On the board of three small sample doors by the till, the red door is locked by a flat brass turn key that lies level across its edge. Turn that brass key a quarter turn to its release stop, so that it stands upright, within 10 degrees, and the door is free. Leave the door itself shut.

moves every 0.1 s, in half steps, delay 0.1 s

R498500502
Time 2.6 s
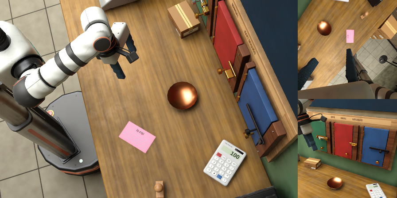C568 R456745367515595474473479406096e397717347

R502502500500498500500
R515508492498492498500
R534520479495480493500
R558536466491468489500
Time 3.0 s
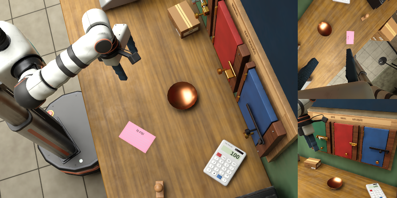C568 R458746366518595474477478405096e397717346

R579548458487454487500
R595558456482442482500
R608564465474430477500
R615562480467422474500
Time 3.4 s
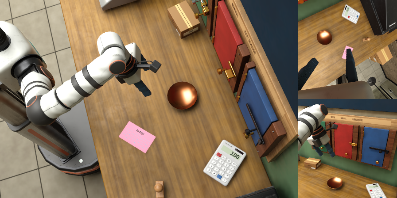C568 R477758356539588474511468406096e403727337

R617558500461420470500
R612548524455420465500
R602534547452422461500
R586520563452428459500
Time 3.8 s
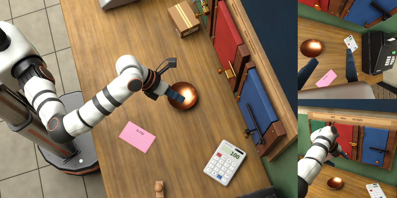C568 R502771357571568483548435441096e411746328

R569506572454440459500e532594501
R551494572458452461500e525578509
R533488564467464466500e521558512
R521488548476474475500
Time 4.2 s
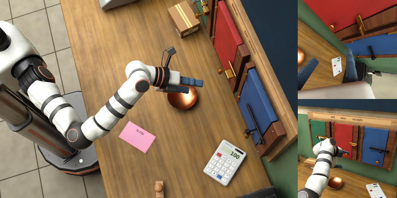C568 R517772371591541499541409488096e419766328

R509492529487486487500
hold
hold
R498498502500500500500
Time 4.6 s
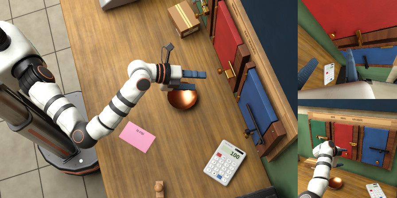C568 R519771376594533504533406499096e421772330

hold
R502496502500498498460
R516488500500494496460
R532480497499490494460
R541474494499482490460
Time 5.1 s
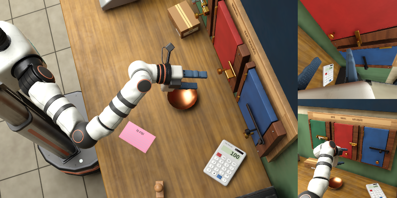C568 R520770376595532506532405500074e421773331

R541472490499478486478
R535474490502478480500
R527480493507482475500
R521484496507486473500
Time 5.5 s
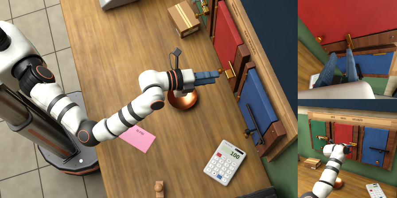C568 R529765374595522521522402504032e423777333

R514486499505492472500
R516490504504496478500
R517496508501498486500
R519500510501500492500
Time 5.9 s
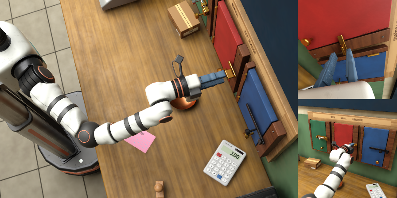C568 R534762373596503528503400500032e423780333

R517500510
R513500509
R507500507
R502500504
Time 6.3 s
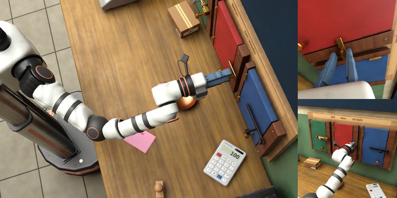C568 R539762374596500529500400500032e427787340

hold
hold
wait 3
R494496503
hold
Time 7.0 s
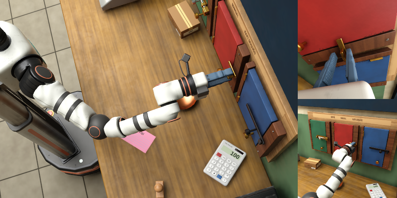C568 R539763375596500529500400500032e428787341

hold
hold
R496502502500500500468
R496506502
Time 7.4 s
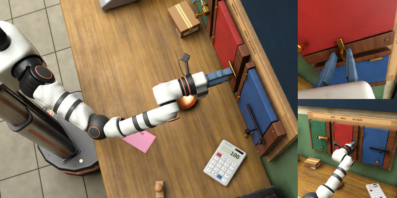C568 R539762375596500529500400500032e428787341

hold
R496496502504500500500
R496490502520500504500
R496490502541500510500
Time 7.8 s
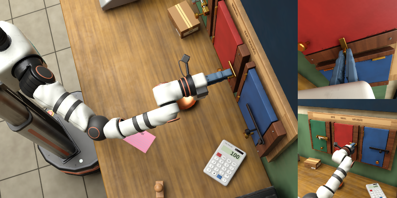C568 R539764375596500529501400497008e427787340

R496492500566500519500
R498492500584500525500
R498494500594500528500
R496494500598500528500
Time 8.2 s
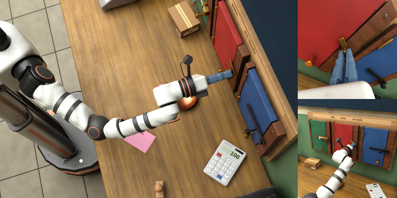C568 R539764374596500528516417447008e427787340

R496496500598500528500
R496496502592500526500
R496496502574500522500
R496496504557498516500
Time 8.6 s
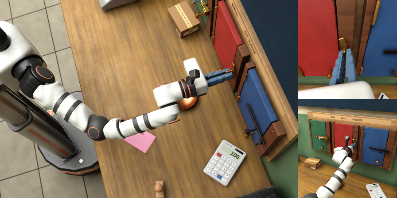C568 R539765374596500528527476407008e427787340

R496494504537500510500
R496494504522500504500
R496494504510500501500
hold
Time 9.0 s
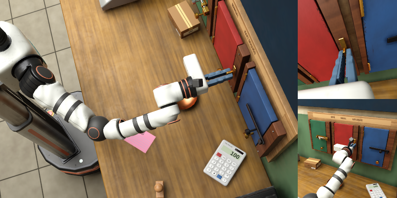C568 R539765373596500528528501404008e427787340

hold
R496494504504500500540
hold
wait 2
R496498502
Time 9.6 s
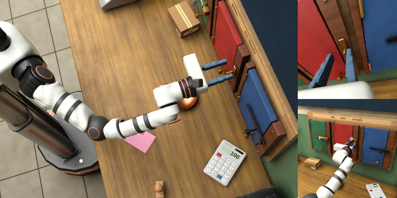C568 R539764373596500528528502404048e427787340

R492498499
R486498497
R475498491497500510500
R465494490494500521500
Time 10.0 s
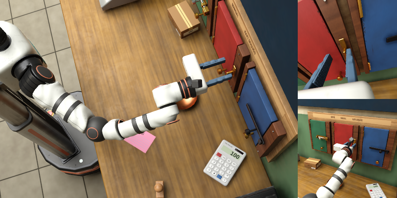C568 R538764373596500528528503404048e426786338

R459478492491506527500
R457464491489514529500
R453468489489518529500
R451482489491518529500
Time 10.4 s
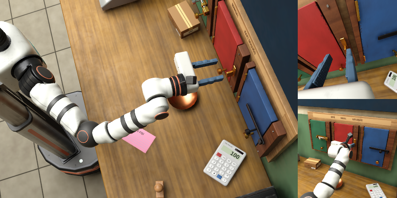C568 R530760370595519523523501403048e423776333

R461500488492514523500
R475512493494510517500
R486510497497506510500
hold
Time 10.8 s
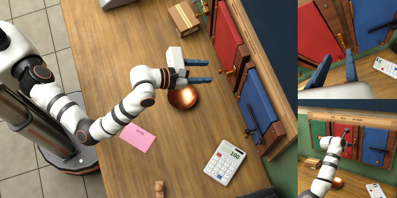C568 R522759368592537510512499401048e424774333

hold
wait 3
R500500502
hold
hold
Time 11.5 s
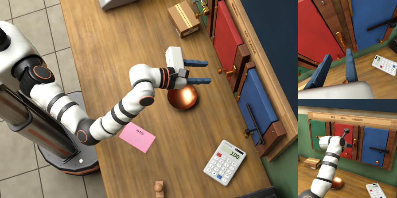C568 R522760368592538510511498401048e424775333

hold
hold
hold
hold
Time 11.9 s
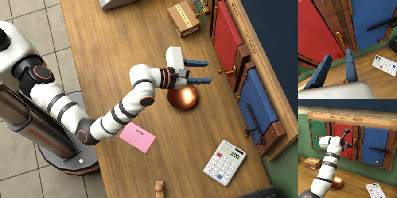C568 R522760368592538510511498401048e424775333

hold
hold
hold
